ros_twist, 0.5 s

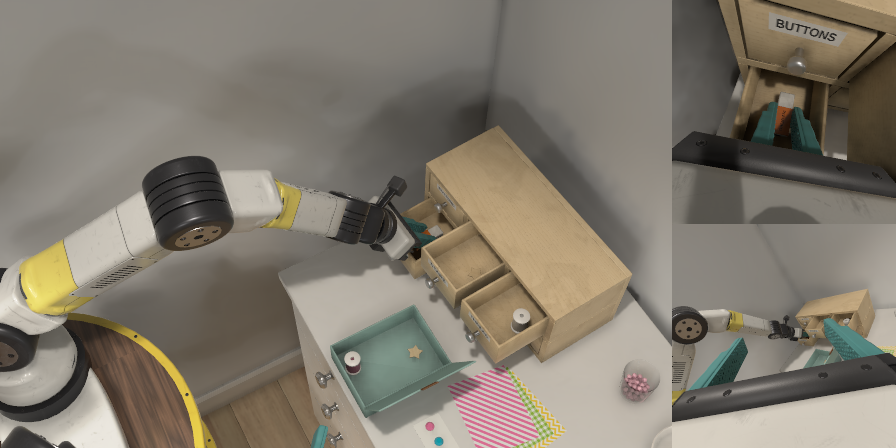R 452 -337 1242, 62 76 -18, 69 -64 -34, 110. L 794 97 856, 63 4 -78, 6 -100 -1, 21. Camera 304 -673 2350, 20 49 -85, 89 -46 -5

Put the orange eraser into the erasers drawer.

right_twist: {linear: {x: 0.000, y: 0.000, z: 0.000}, angular: {x: 0.00, y: 0.00, z: 0.00}}
right_gripper: {position: 0.110}
left_twist: {linear: {x: 0.010, y: 0.001, z: -0.031}, angular: {x: -0.01, y: 0.01, z: 0.00}}
left_gripper: {position: 0.036}
